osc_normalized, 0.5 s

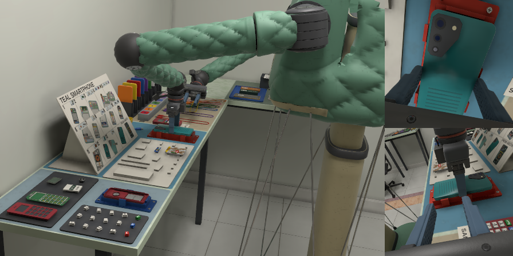R 545 -303 119, 0 94 -33, 100 1 0, 40. L 573 -146 44, -1 0 -100, 1 -100 0, 77. Base. Camera 93 1714 723, 20 -92 -33, -97 -23 7

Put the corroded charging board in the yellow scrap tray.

[0.000, 0.000, 0.000, 0.000, 0.000, 0.000, 0.27, -0.003, -0.001, 0.002, -0.005, -0.002, -0.004, -0.67, 0.000, 0.000, 0.000]
